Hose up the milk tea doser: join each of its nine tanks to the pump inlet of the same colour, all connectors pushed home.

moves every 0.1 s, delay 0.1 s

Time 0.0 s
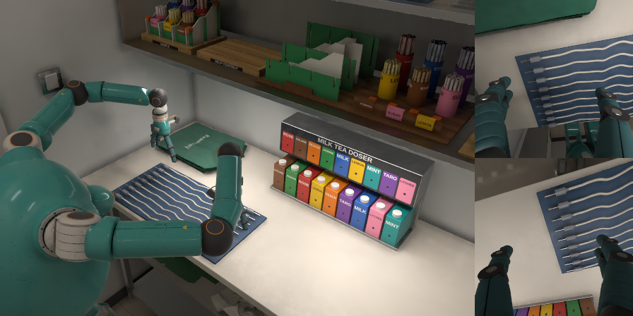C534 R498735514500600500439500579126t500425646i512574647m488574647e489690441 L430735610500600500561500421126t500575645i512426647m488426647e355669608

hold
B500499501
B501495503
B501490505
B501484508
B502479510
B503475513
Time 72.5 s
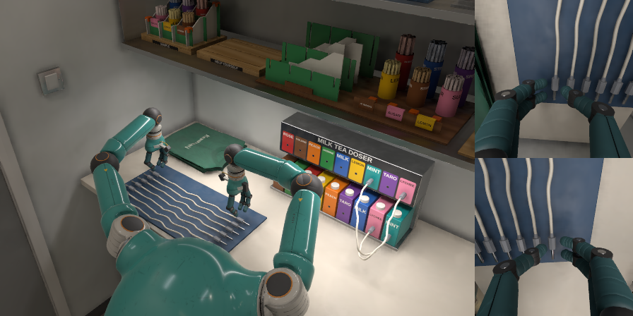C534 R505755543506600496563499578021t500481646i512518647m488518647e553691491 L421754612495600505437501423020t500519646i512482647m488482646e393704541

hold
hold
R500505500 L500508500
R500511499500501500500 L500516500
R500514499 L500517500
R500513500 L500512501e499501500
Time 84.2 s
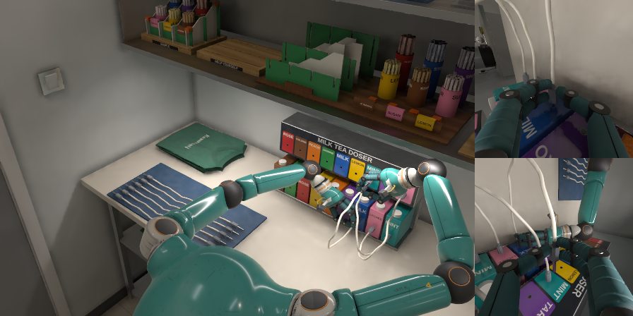C534 R602708511447567552446426540009t500488643i512512645m488514646e628697412 L603756525560564452456576548004t500510642i512490645m488487646e497727531

L511503514501497499500t500469478i500528484m500530483
Lt500474483i500524487m500527486
L504503502500499500500t500477486i500522489m500524488
L501503496500501500500t500480489i500519491m500521490e498498502
L500503495t500483491i500516492m500519491
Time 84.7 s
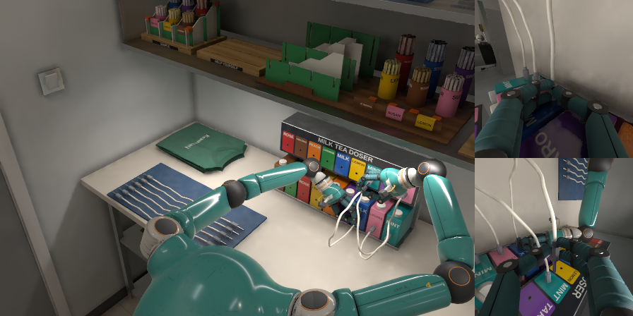C534 R603708512446567552446426540008t500488643i512512645m488514646e628697412 L605756528561564453457577548000t500506641i512491645m488489645e500726530

Lt500486493i500514493m500516493
Lt500489495i500511495m500513495
Lt500493498i500508497m500510497
Lt500495498i500506497m500508497
L500502497t500499500i500502499m500504498
L500501499500500500500t500507502i500496501m500498500
Lt500512503i500491502m500493501
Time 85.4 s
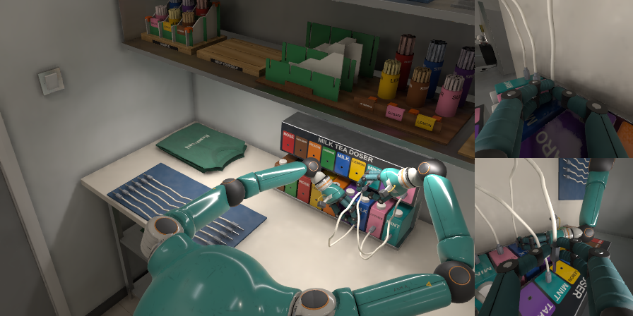C534 R603708512446567552446426540008t500488643i512512645m488514646e628697412 L605755528561564453457577548000t500507642i512492644m488489645e499725531

Lt500513503i500490502m500492501
Lt500509502m500493501
L499499500t500503501m500497501
L492496499i500499500
R499500501 L483492498500499501500m500501500
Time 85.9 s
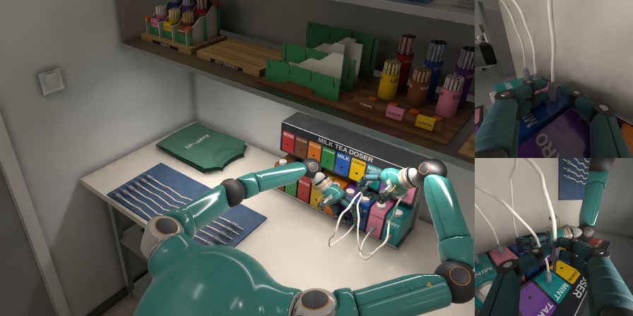C534 R603708512446567552446426540008t500488643i512512645m488514646e628697412 L605756528561564453457577548021t500520645i512482646m488481647e498725531

R494500506 L473489499500497502500
R487500512 L465487501499494504500
R480500518 L459487504499491506500
R475500522 L457487506499488507500e454485520
R472500526 L456487506499487508500
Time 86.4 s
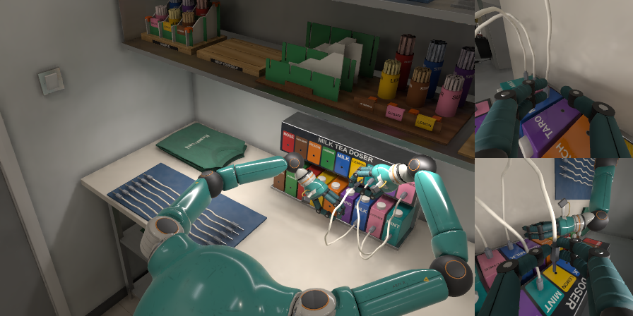C534 R596708518446567552446426540008t500488643i512512645m488514646e627697417 L586749529562568460446573542020t500519645i512482646m488482647e480724541

R470500528e492497527 L456486507499487508500
R470502529e490494529 L456487507498488509500
R474506530 L456488507498488509500
R486515529 L456487507499487509500
R499522526 L459486507499488508500
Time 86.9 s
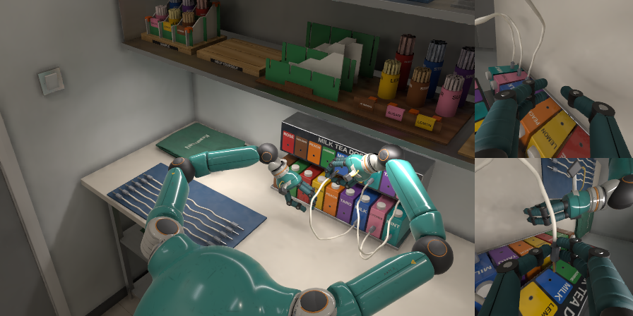C534 R581710534446567551446426540008t500488643i512512645m488514646e622696432 L562742533559577474427564524020t500519645i512482646m488482647e456714547

R508521521 L466489506499490507500
R512514516 L474493505499492505500
R511507512 L482495503499495504500
R508503508 L488497502500497503500
R504500505 L494498501500498501500
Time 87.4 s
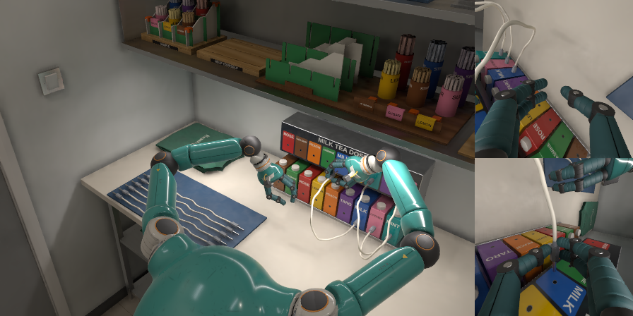C534 R585718543446567552446426540008t500488643i512512645m488514646e619701441 L546737536554582482418556511020t500519645i512482646m488482647e442707546

R502500502 L497499501
L499500500
hold
hold
R502500503t500522488i500483492m500480491
R504501506t500529483i500477489m500474488
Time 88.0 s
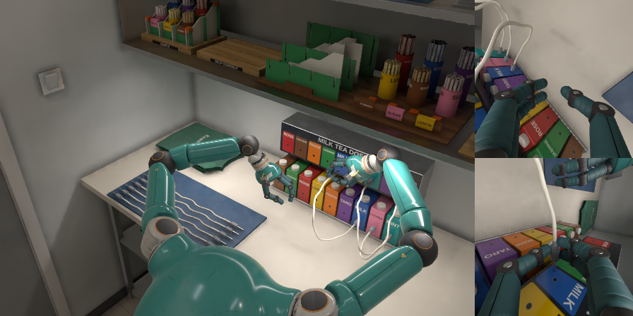C534 R586718544446567552446426540008t500488643i512512645m488514646e618701442 L545737536554582483418556510020t500519645i512482646m488482647e440707546

R505501507500499500500t500529482i500477488m500474487
R505500506i500476488
R505500506t500529482m500473487
R505500506
R505500505
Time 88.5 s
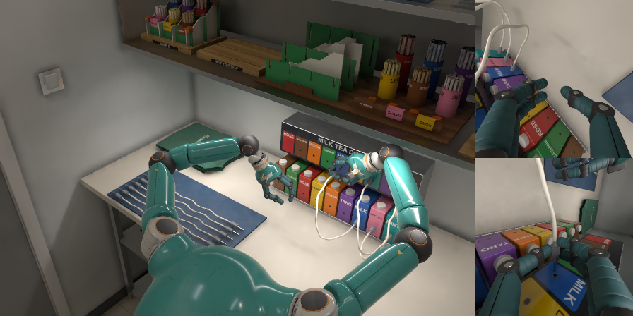C534 R589719547446567551446426539007t500489643i512512645m488514646e616702446 L545737536554582483418556510020t500519645i512482646m488482647e440707546

R504500505
R503500504
R503500503e498496501
Le499495499
hold
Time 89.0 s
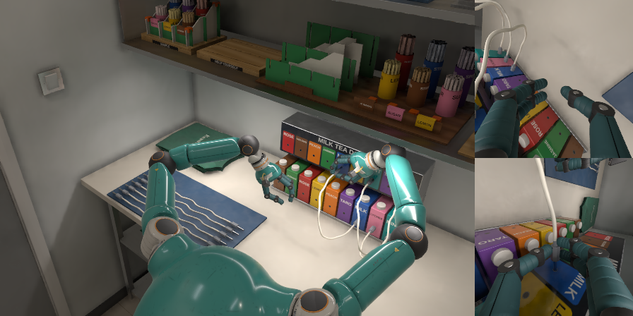C534 R591719550446567551446426539007t500490643i512512645m488515646e614701448 L545737536554582483418556510020t500519645i512482646m488482647e440707546

hold
hold
R500500502
R504500505t500534475i500470483m500467481
R508500509t500536474i500468482m500465480
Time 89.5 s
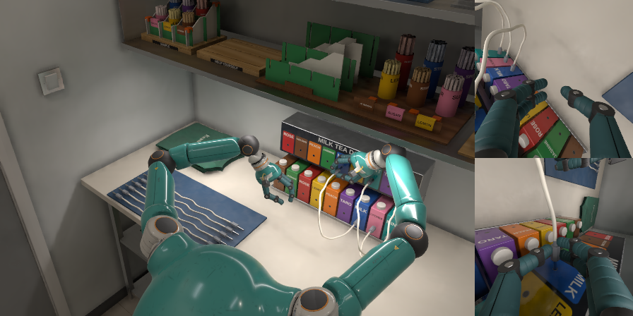C534 R591719550446567551446426539007t500490643i512512645m488515647e614700448 L545737536554582483418556510020t500519645i512482646m488482647e440706546

R512502511500501500500t500536473i500468481
R514503512501502500500
R516503512
R517504515501503499500
R512505513t500529479i500469482
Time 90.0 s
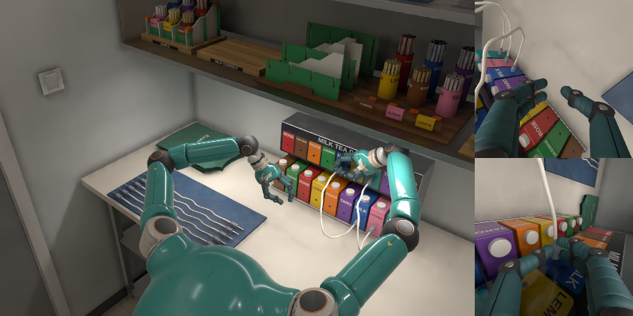C534 R595718553446566552446425539001t500495640i512512646m488514647e610700454 L544737535554582483418556510020t500519645i512482646m488482647e440705545

R509505509
R504504506499500500500t500530478i500468481
R500502503498499501500
R499502503
R499502503
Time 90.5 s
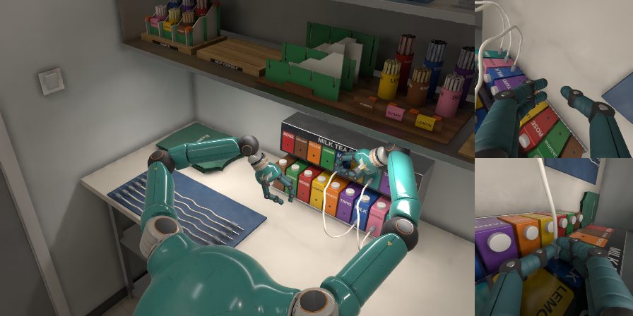C534 R595718554447566553446426539001t500495640i512512646m488514647e610700453 L545737536554582483418556510020t500519645i512482646m488482647e440706546

hold
hold
R500501501499499500500
R500500500500500500500t500522486i500476487m500473486
R500500500t500503499i500493496m500490495
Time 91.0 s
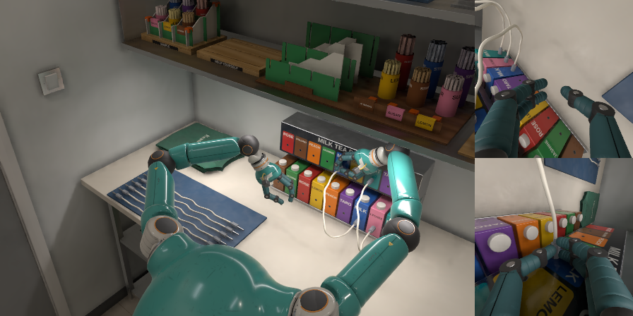C534 R595718554447566553446426539001t500495640i512511646m488514647e611700453 L545737536554582483418556510020t500519645i512482646m488482647e440706546

Rt500488505i500505501m500503500
Rt500485505i500510502m500507501
R498502499t500484505i500512503m500508502 L499501501
R494500492t500491502m500507501 L496500503500499501500
R489496483t500499500i500502500m500502500 L492498506500497502500
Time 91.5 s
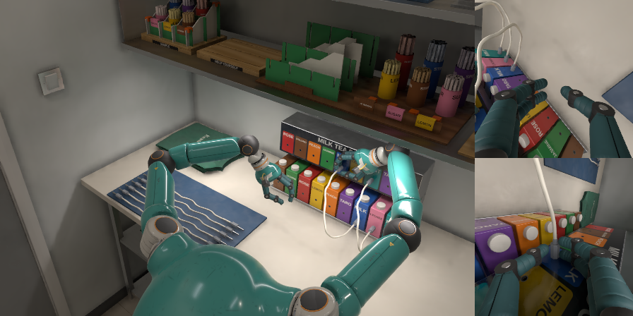C534 R595718554447566553446426539018t500482645i512517646m488517646e611700452 L545737536554582483418556510020t500519645i512482646m488482647e440706545

R482489476i500499500 L487496510500496503500
R475482473m500498500 L483496513500495504500
R468480472497502501500 L481496515500494505500
R462481472495505501500t500501500e506480480 L480496517500494505500
R457487474493509500500 L480496516500494505500e489494496
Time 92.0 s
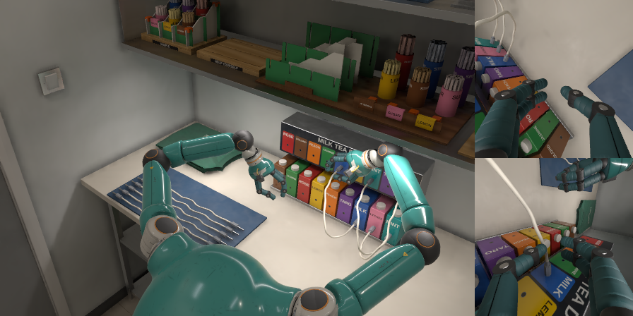C534 R583711541448567553447426541021t500480645i512518647m488518647e619697440 L537736542550586487414551503020t500519645i512482646m488482647e435703544

R454494476492512499500 L479496516500493505500
R454496478491514499500 L479494517501493505500
R457503481490515500500 L479498517500494506500
R463502485491515501500 L480496517500494505500
R470504487491516501500 L480496516500494505500
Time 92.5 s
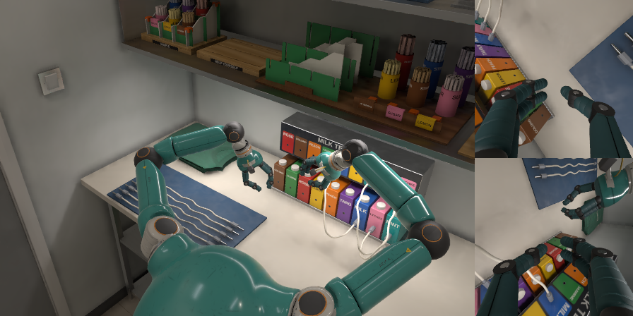C534 R560708528461576553458435563020t500481645i512518647m488518647e617684434 L525733551542590493410542492020t500519645i512482646m488482647e429700542

R477504489491516500500 L480495516501493505500
R481504492491516500500 L480496516501493505500
R485504494491516500500 L480496517500494505500
R488505494491516500500 L480496517500494505500
R490505495491516501500 L480496516500494505500
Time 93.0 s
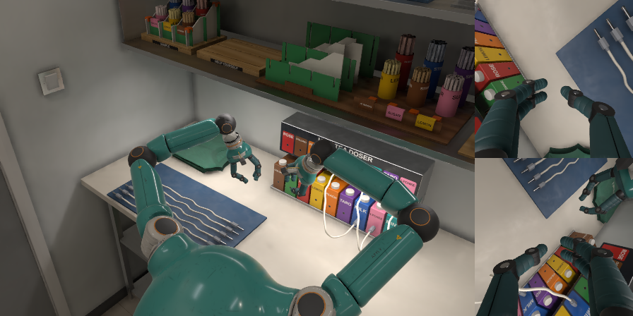C534 R547710522477584549480447582020t500481645i512518647m488518647e610675439 L514731561535594498408534481020t500519645i512482646m488482647e425698541

R492505496491516501500e484486509 L480496516500493506500
R494505498492516500500 L479496517500493506500e496494497
R495505498492516500500 L479496517500494505500e496494497
R496505498492516501500 L480496517500494505500e496495497
R498505498492516500500 L480497516500494505500
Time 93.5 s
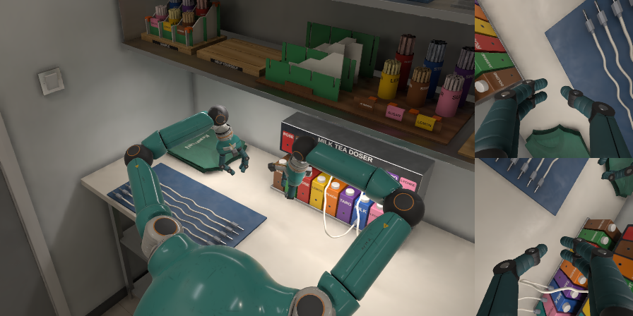C534 R544713520490591540508461592020t500481645i512518647m488518647e602668444 L502729570525597502408524470020t500519645i512482646m488482647e423696539

R499506499491516500500 L480496516501493505500
R499506500492516500500 L480496517501493505500
R500506500492515500500 L480496517500494505500
R500506500492515501500 L480496516500494505500
R500506500492516501500 L480496516500494505500
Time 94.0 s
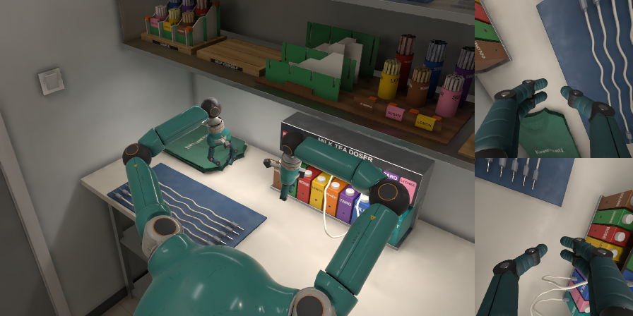C534 R543717519500597526536476590020t500481645i512518647m488518647e595666450 L491727579516599504410516458020t500519645i512482646m488482647e422694539

R500506499492516500500 L480496517500494505500
R500506499492516500500 L480497517501493505500
R501506500492516500500e487498509 L480497516501493506500
R501505500492516500500 L480496516500494506500
R500505500492515500500 L481496516500494505500
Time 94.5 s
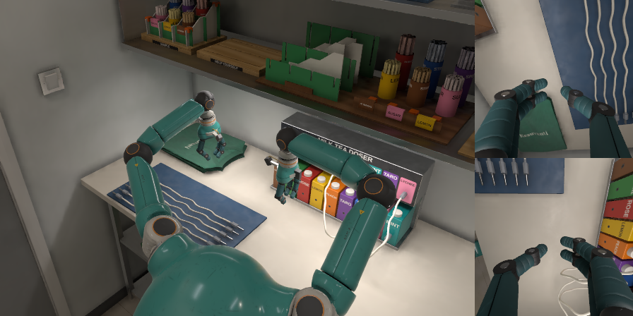C534 R543720519505599510562489577020t500481645i512518647m488518647e588666455 L479725588505600506415507447020t500519645i512482646m488482647e423694539

R500506500493513501500 L483497514500495504500
R501505500494510501500 L487498512500496503500
R501503500496507500500 L491498508501497503500
R500502500498505500500 L494498505501498502500
R500501500499503500500 L496499503
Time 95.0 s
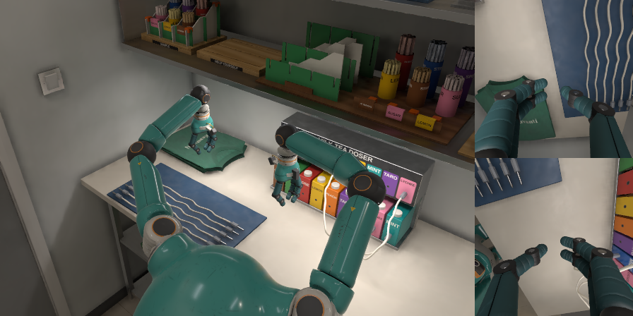C534 R544722518505600496578498562020t500481645i512518647m488518647e584667459 L471723595497600506420501440020t500519645i512482646m488482647e426693540

hold
hold
hold
B500502504
B500508514
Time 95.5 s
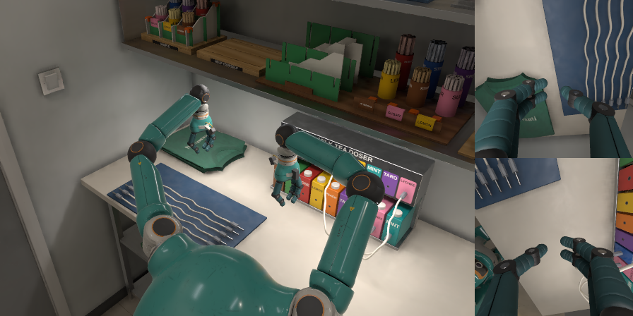C534 R544723518505600495580499560020t500481645i512518647m488518647e584667460 L469723596497600506420501440020t500519645i512482646m488482647e426693540

B499516527
B498524539
B498528547
B498529550
B498527546
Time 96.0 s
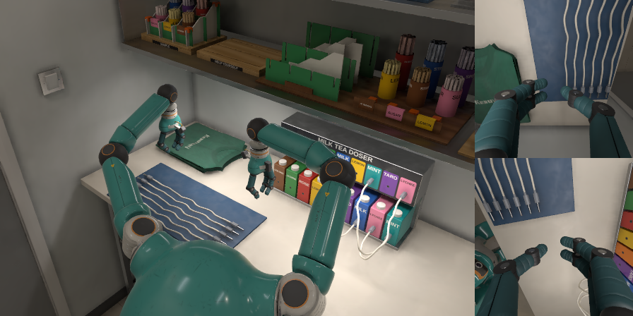C534 R523723529505600496572499569020t500481645i512518647m488518647e569667475 L441723597496600506428501431020t500519645i512482646m488482647e404693536

B499522538
B499515527
B500507513
hold
hold
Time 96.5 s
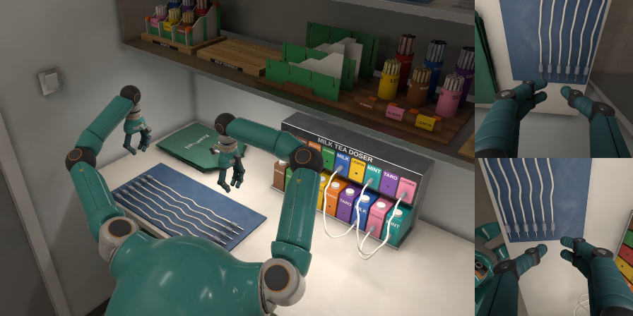C534 R499723537506600497563499578020t500481645i512518647m488518647e552667489 L408723595496600505437502422020t500519645i512482646m488482647e380693530

hold
hold
hold
hold
hold
R500509500 L503507506
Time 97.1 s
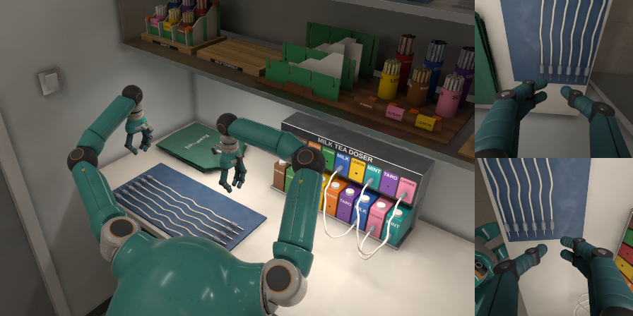C534 R500723537506600497563499577020t500481645i512518647m488518647e553667489 L410723595495600505437501423020t500519645i512482646m488482647e380693530

R500519500 L507515513
R500530500 L511524520
R501537500 L512531522
R500542500e505515507 L510540518
R499543500e502514507 L506544513
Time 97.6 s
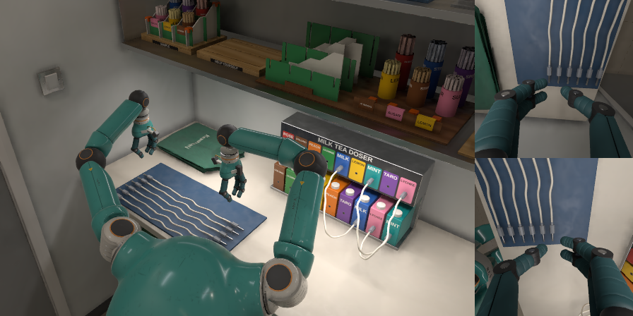C534 R500735537506600497563499577020t500481645i512518647m488518647e555672492 L414733602495600505437501423020t500519645i512482646m488482647e386697535

R499538499 L503540507
R500528499 L501531502
R501519500 L500520500
R500512500 L500512499
R500506500 L500507500
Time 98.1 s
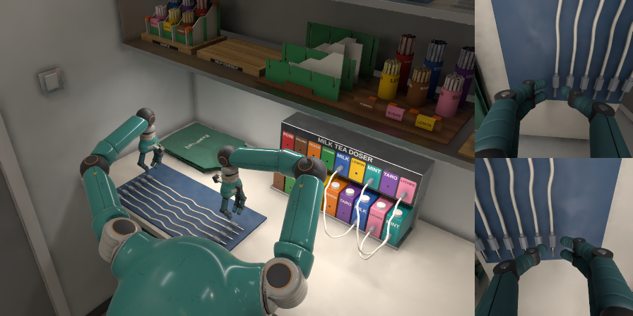C534 R500753537506600497563499577020t500481645i512518647m488518647e556679495 L415752606495600505437501423020t500519645i512482646m488482647e386704536

R500503500 L500504500
hold
L500500500
hold
hold
R500506500500501500500 L499508500
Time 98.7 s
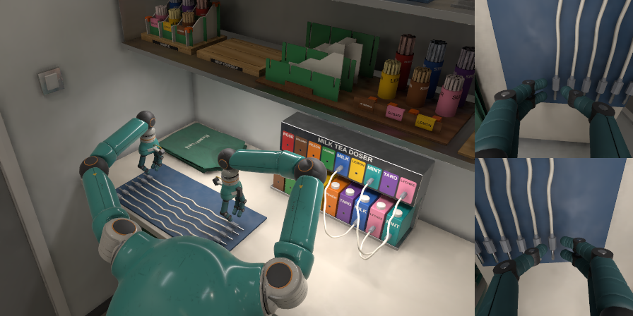C534 R500755537506600497563499577020t500481645i512518647m488518647e556680495 L416754606495600505437501423020t500519645i512482646m488482647e386705536

R500511500 L499516500500499500500
R500513500499501500500 L500517500
R500512500 L500514500
R501511500 L500511500
R501510500 L500510500
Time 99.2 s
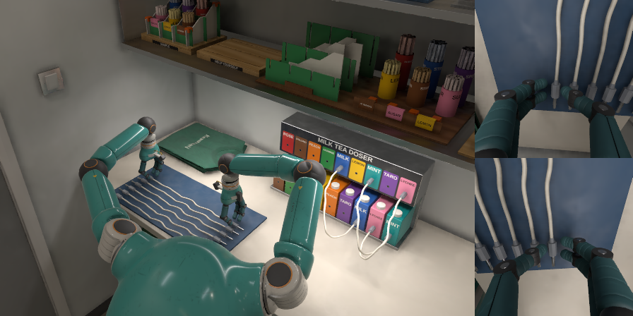C534 R500761537506600496564499576020t500481645i512518647m488518647e556683497 L415761606495600505437501422020t500519645i512482646m488482647e385708536

R500510501 L501510501e501501501
R500509501 L501509502e501500500
R501507500 L501506501
hold
hold
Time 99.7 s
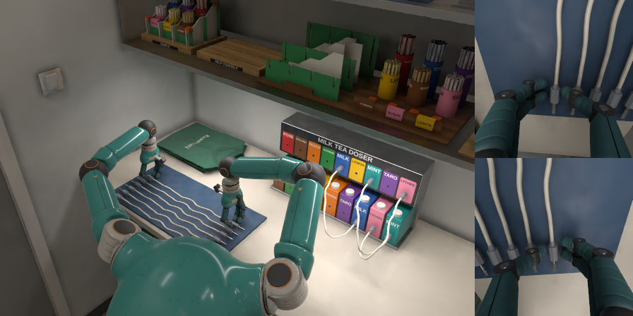C534 R500763537505600497564499576020t500481645i512518646m488518647e556685497 L415764606495600505437501422020t500519645i512482646m488482647e385709536

Rt500502499i500499500m500498499 Lt500498499i500502499m500502499
Rt500509497i500493498m500492498 Lt500491497i500507498m500508498
Rt500516494i500488496m500488496 Lt500484494i500512496m500512496
R500506500t500516493i500488496m500488495 Lt500485494i500512496m500512496
Rt500513495i500491498m500488496 Lt500487495i500509497m500511496
Li500509497m500512496
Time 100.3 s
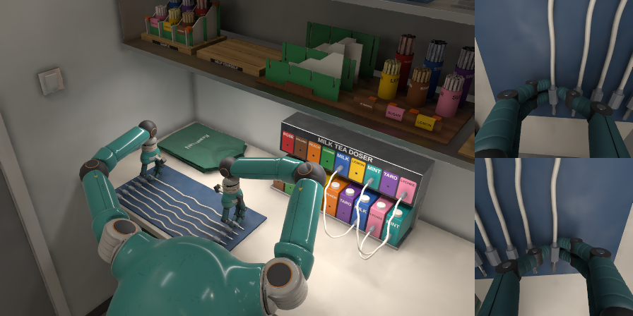C534 R500764537505600496564499576009t500487643i512512644m488514645e556685497 L416764606495600505437501422009t500513643i512488644m488486645e385709536

hold
Rt500513495
hold
Ri500491497m500488495
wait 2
R500499500500499499500 L499494501500503499500
R500493500501498499500 L499482501500506497500
R500482500502497500500e502487494 L499466500500508495500
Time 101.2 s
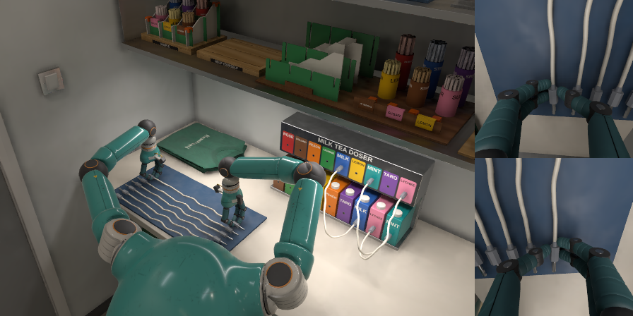C534 R500763537506600497564499577009t500488644i512512645m488514646e556685497 L416762606497600506435502424008t500513643i512488645m488486646e385709536

R501474499503496500500e501482492 L501457497501510494500
R500472499503496499500 L508454492501513492500
R500471499503496499500 L516457485501515490500
R500469500503495500500 L526464478502514489500
R501469499503495500500 L534473472503513490500
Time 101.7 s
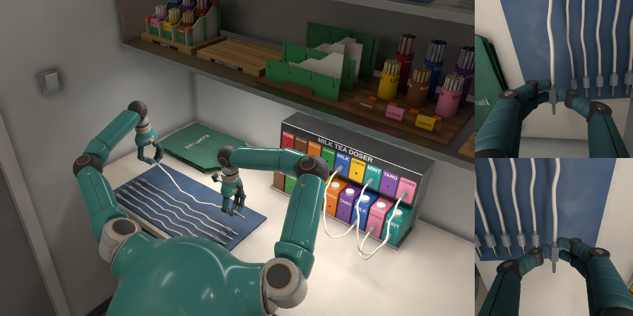C534 R500749537507600503558494581009t500488644i512512645m488514646e557677493 L421739602514599507421515441008t500513643i512488645m488486646e382701533

R502469499504495500500 L538480469502513491500e488493490
R504469498504494500500 L539484467502512490500
R507471496505493500500 L540487467502511490500
R510474494505492500500 L540490467501510491500
R513477493505491500500e516488483 L541491467501510491500
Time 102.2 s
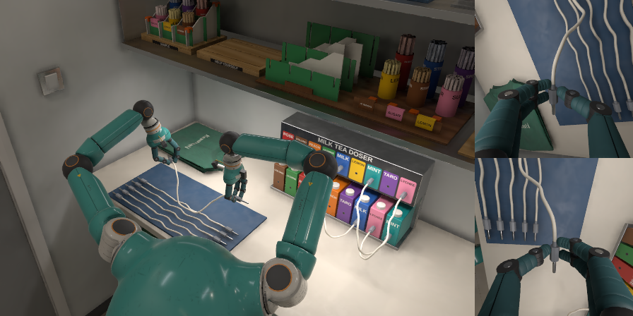C534 R503732536506599512548487587009t500488644i512512645m488514646e560669487 L443730584532594506414532461008t500513643i512488645m488486646e376699529

R515481492505490500500 L541492467502510491500
R517486491505491500500 L540493467502510491500
R518489490505491500500 L540494467502510491500
R519492489505491500500 L541494467502510492500e506499504
R520493489505491500500 L541493467502510492500
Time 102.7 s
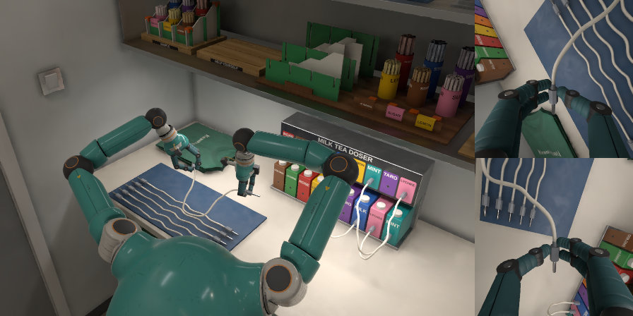C534 R512723531502597523531478592009t500488644i512512645m488514646e572666478 L466725566548588503415548479008t500513643i512488645m488486646e376700529

R520495489505491500500 L541493467502510491500
R520496490504491501500 L540494467501510491500
R521495490504490501500 L541493467502510491500
R520496489504491500500 L540494469502509492500
R517497491504493500500 L534495473501508493500e518502509
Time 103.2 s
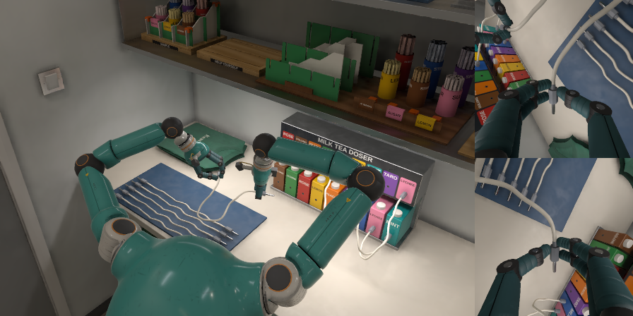C534 R523720525497595531515469594009t500488644i512512645m488514646e586668466 L489721548561579496421561497008t500513643i512489645m488486646e383701534

R513497493503494500500 L527495478501507494500
R509498495502495500500e509502486 L519496485501505496500
R507499497502497500500 L513498489501503497500
R504499498501499500500 L506499494500501498500
hold
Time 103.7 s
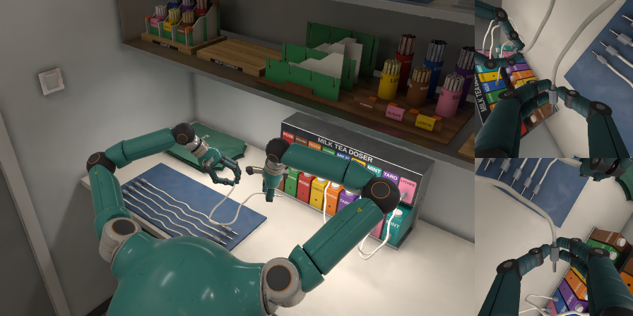C534 R529719522493593536506464593009t500488644i512512645m488514646e593670458 L501719538567574491426567506008t500513643i512489645m488486646e391702538

hold
hold
B500499498
B501497488
B502495472
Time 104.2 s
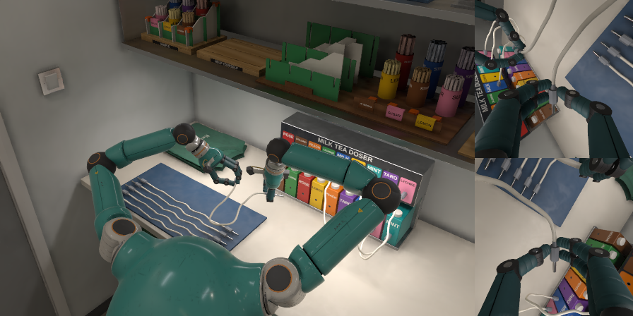C534 R530719522494593536506465593009t500488644i512512645m488514646e593670457 L502719538567573491427568506008t500513643i512489645m488486646e392702538

B502491455
B503489443
B503487436
B503487436
L500500500 B503488440
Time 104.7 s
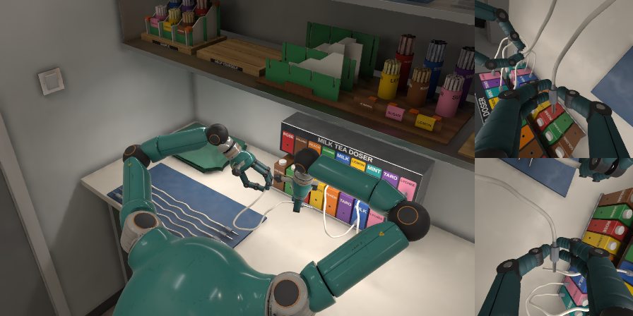C534 R554719507501593536525465590009t500488644i512512645m488514646e603670434 L530719528564573477429568520008t500513643i512489645m488486646e418702550

B503490448
B502492462
B501496478
hold
hold
